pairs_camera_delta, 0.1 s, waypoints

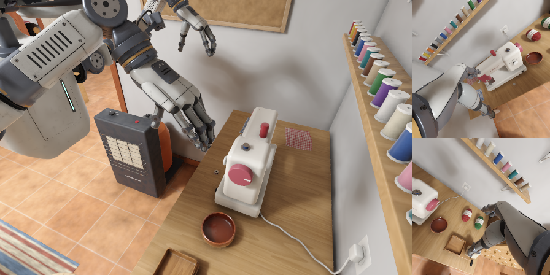R -49 -13 425, -2 78 63, 92 26 -29, 96, tips 15 -12 123, 21 106 124, 4 106 125, -13 107 122, -28 104 102. L -40 -311 780, -2 78 63, -92 -26 29, 96, tips 15 12 123, 21 -106 124, 4 -106 125, -13 -107 122, -28 -104 102. Camera 774, 2 -78 -63

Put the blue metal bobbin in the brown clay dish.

noop
